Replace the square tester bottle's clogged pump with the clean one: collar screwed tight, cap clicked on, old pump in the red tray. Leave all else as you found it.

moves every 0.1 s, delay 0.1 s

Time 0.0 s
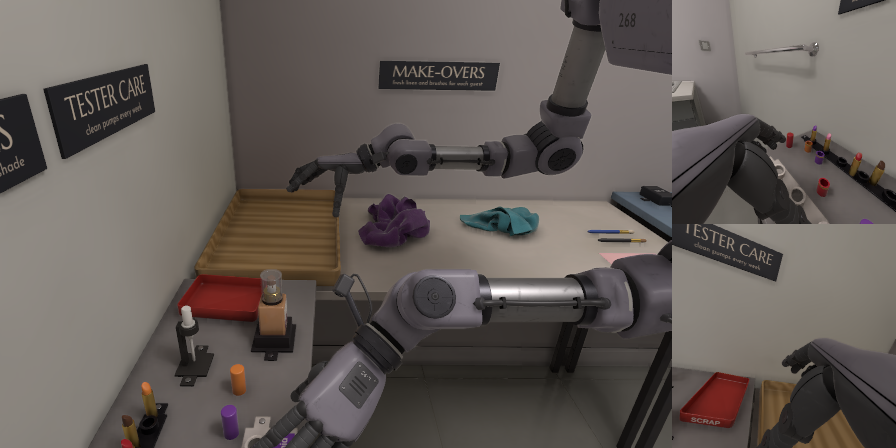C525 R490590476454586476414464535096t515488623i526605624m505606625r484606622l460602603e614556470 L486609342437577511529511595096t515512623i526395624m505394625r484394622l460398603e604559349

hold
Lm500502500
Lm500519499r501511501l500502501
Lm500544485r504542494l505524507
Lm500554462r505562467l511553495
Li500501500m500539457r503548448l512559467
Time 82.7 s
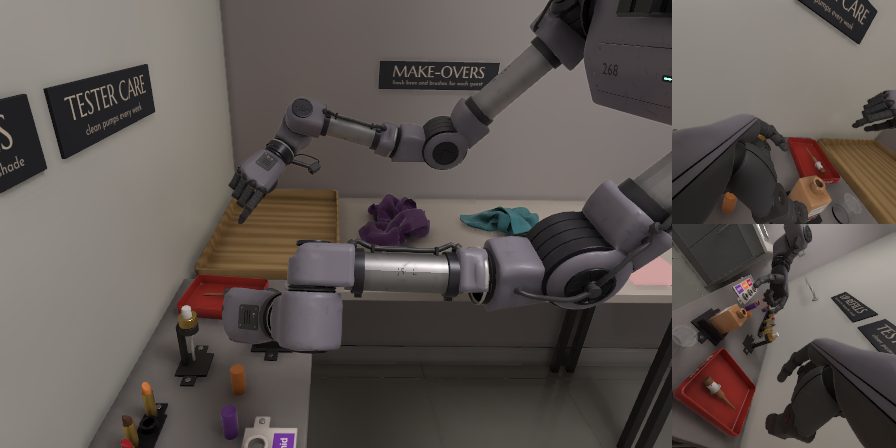C525 R453593464447584494484482403027t515518625i523575626m505543574r489540566l473538559e559557480 L471605399505557582600500494046t515496624i524412626m505457574r489460566l473462559e572562362

B500500517
B500500534
B500500551
R500500499 B500500562
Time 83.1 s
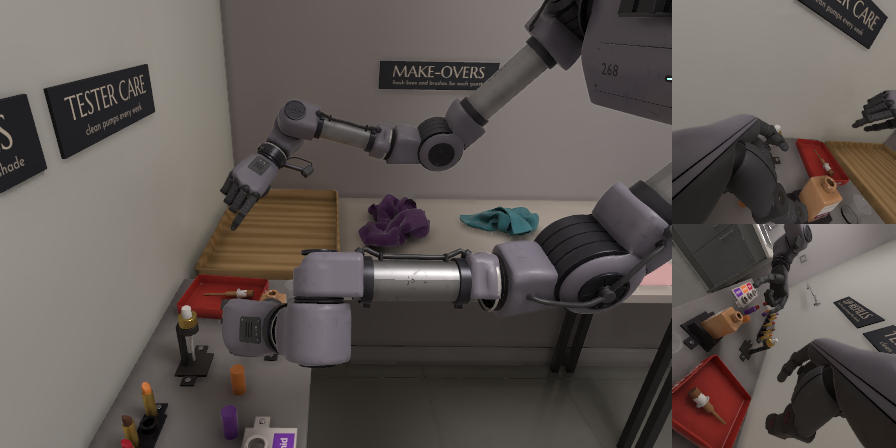C525 R448593449447584489492482402027t515518625i523575626m505543574r489540566l473538559e553557474 L472605386498557582600500502046t515496624i524412626m505457574r489460566l473462559e576562358

B500500568
R500500500499500500500 B500500568
B500500562
B500500548
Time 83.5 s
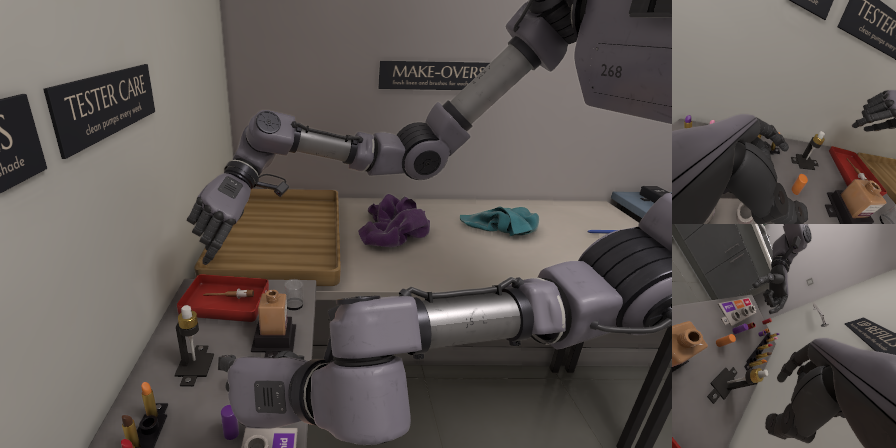C525 R444593418450584480509482402027t515518625i523575626m505543574r489540566l473538559e544557462 L478605360484557580598500519046t515496624i524412626m505457574r489460566l473462559e584562351

B500500532
B500500515
hold
hold
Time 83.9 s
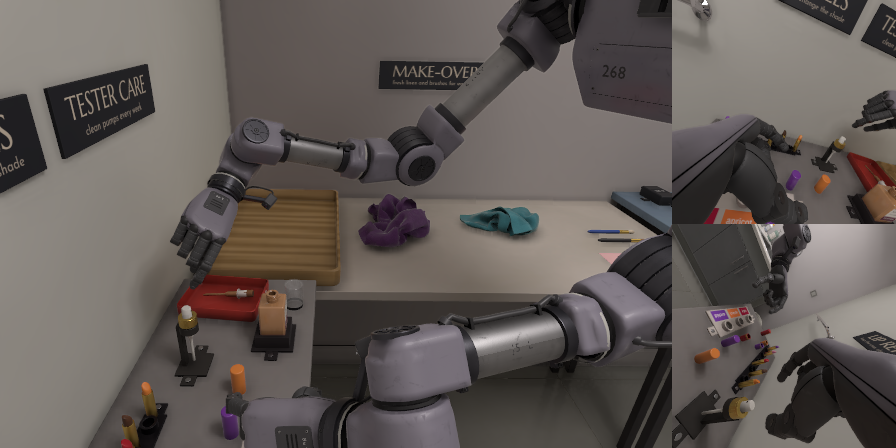C525 R443593403452584476517482403027t515518625i523575626m505543574r489540566l473538559e538557454 L482605348478557579596500527046t515496624i524412626m505457574r489460566l473462559e590562347

hold
hold
R499504498t501503500i500498500
R497510497t500506500i499495500
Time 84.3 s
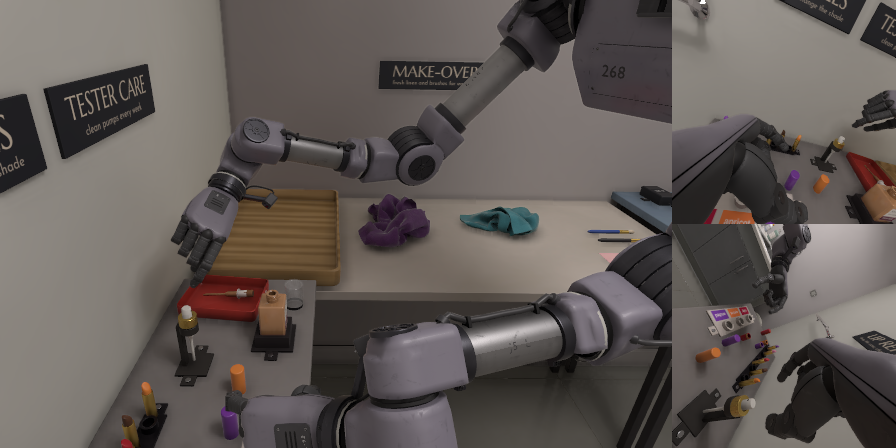C525 R443594404452584476517482403026t515518625i523575626m505543574r489540566l473538559e538557454 L482605349478557579596500527046t515496624i524412626m505457574r489460566l473462559e590562347

R493518494
R491525492500499500500t500505500i500495500
R491528492t500505500i499495500
R494527493t500505500i499495500
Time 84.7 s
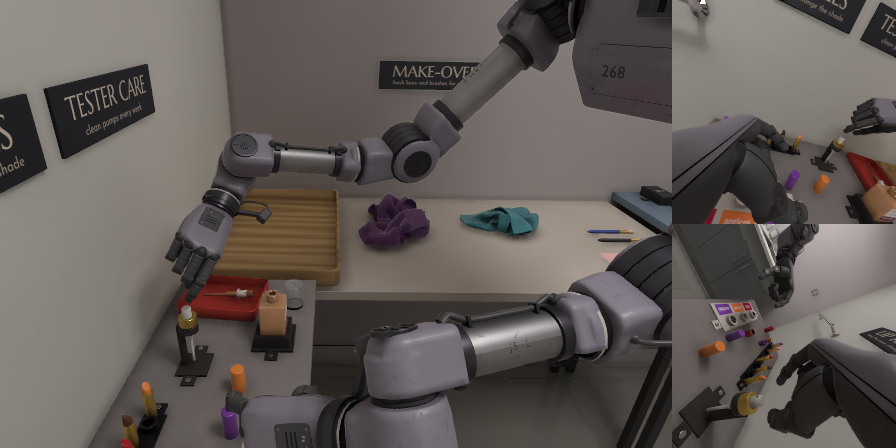C525 R440603401452584475518481403016t515525625i522568626m505543574r489540566l473538559e534553449 L482605349478557579596500527046t515496624i524412626m505457574r489460566l473462559e590562347

R497521497t500505500i499494500
R499514499t500505500i499494500
R500506501t500505500i499494500
R500502500t500505500i499494500
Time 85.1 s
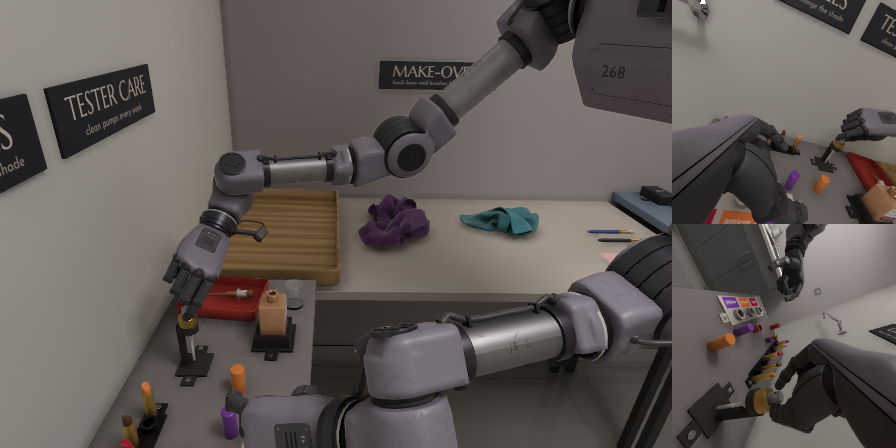C525 R439609400452584475518481403006t515531625i522561626m505543574r489540566l473538559e532551447 L482605349478557579596500527046t515496624i524412626m505457574r489460566l473462559e590562347

Rt500505500i499494500
Rt501503499i500496499
Rt501508497i499492496m500500499r500500499l500500499
Rt502513496i499488495m500500497r500500497l500500497
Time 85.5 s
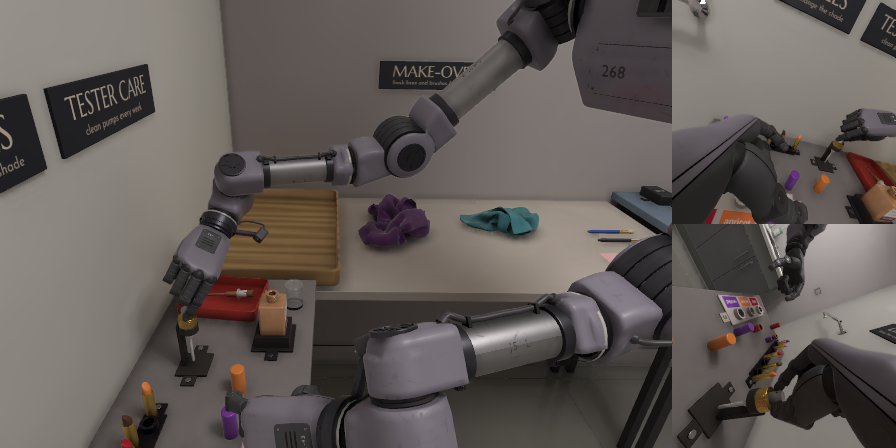C525 R439609400452584475518482403003t515532625i521558626m505543574r489540566l473538559e532551447 L482605349478557579596500527046t515496624i524412626m505457574r489460566l473462559e590562347

Rt502514496i499487495
Rm500500497r500500497l500500498
Rm500500497r500500497l500500498
Rt503513496m500500497l500500498
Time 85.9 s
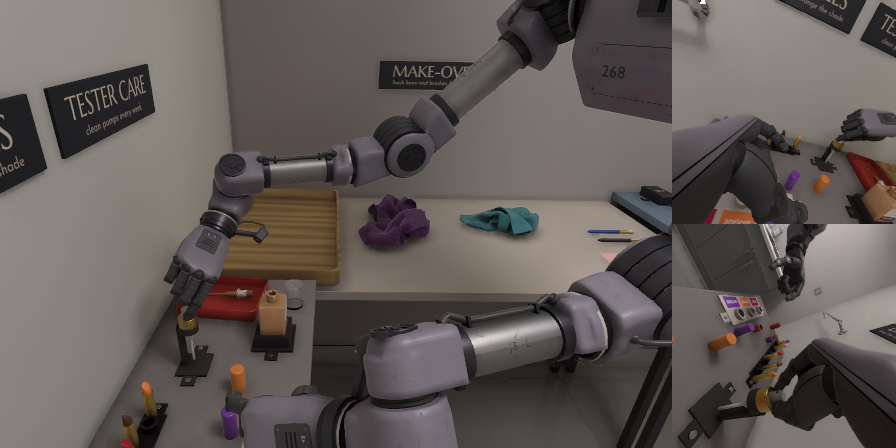C525 R439609400452584475518482403002t514533624i521558626m505543570r489540562l473538556e532551447 L482605349478557579596500527046t515496624i524412626m505457574r489460566l473462559e590562347

R500499500m500500497r500500497l500500498
R500495500
R500489500m500500497r500501497l500501498
R500482501
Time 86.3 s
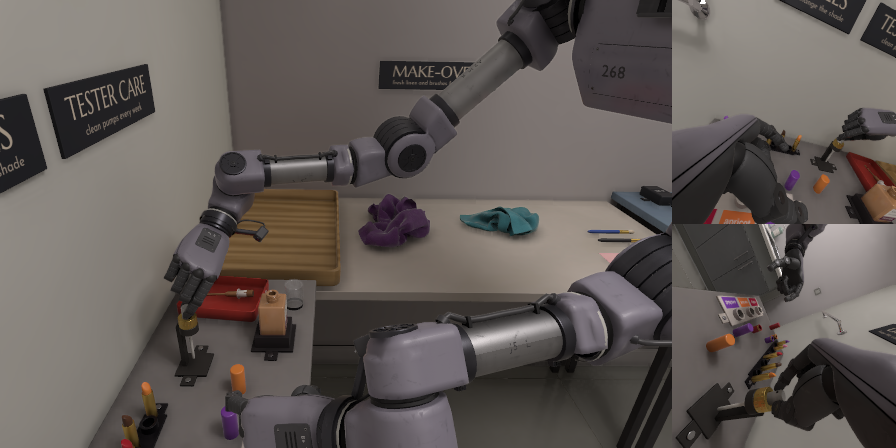C525 R439607400452584475518482403002t514534624i521558626m505544566r488540558l473538554e533552447 L482605349478557579596500527046t515496624i524412626m505457574r489460566l473462559e590562347

R500476500m500500497r500501498l500501498
R500467500
R501458501
R506456505m500501499r500502499l500501499
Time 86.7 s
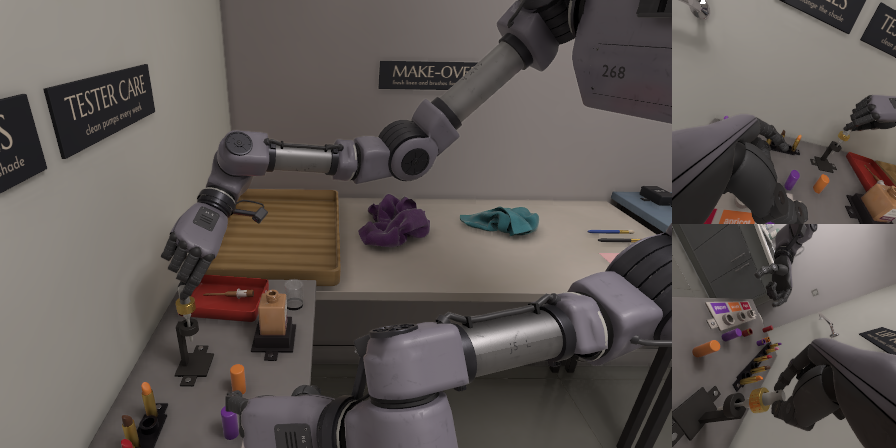C525 R439597400452584475517482403002t514534624i521558626m505544563r488541556l473539552e534553449 L482605349478557579596500527046t515496624i524412626m505457574r489460566l473462559e590562347

R515462509
R529477516
R540489523
R546497527
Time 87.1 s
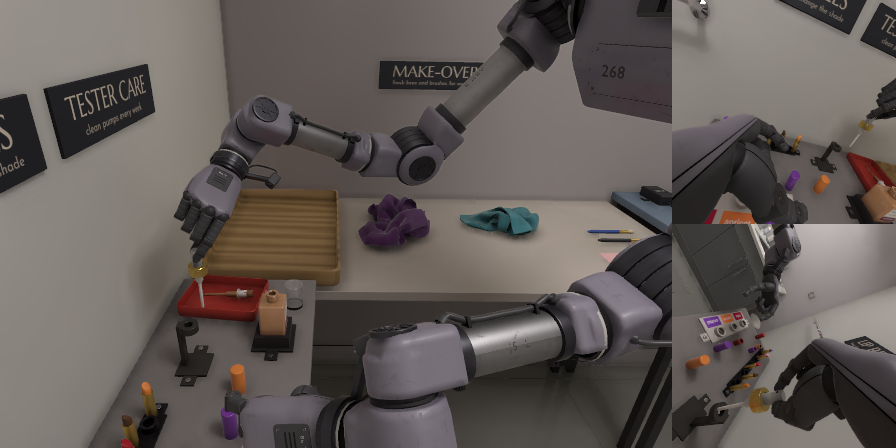C525 R450583406452584476517482403003t514534624i521558626m505544563r488543555l472540551e543561460 L482605348478557579596500527046t515496624i524412626m505457574r489460566l473462559e590562347

R546498527
R542498524
R538498521
R527499516
